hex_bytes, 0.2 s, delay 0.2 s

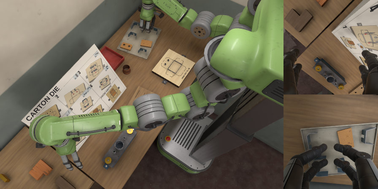R 32 896 847, 1 100 -1, -44 -1 -90, 13, tips 19 -14 147, 18 15 147, -18 14 147, -18 -15 146. L -264 815 159, 0 100 0, -18 0 98, 126, tips 18 74 147, 18 -74 147, -18 -74 147, -18 74 147. Base. Camera 979, 0 90 43, 100 0 0

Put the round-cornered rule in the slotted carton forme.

6A06E28B07F680E7D3E57800800800800800800800800800800800800800800800800800800000800800800800800800800800800800800800800800800
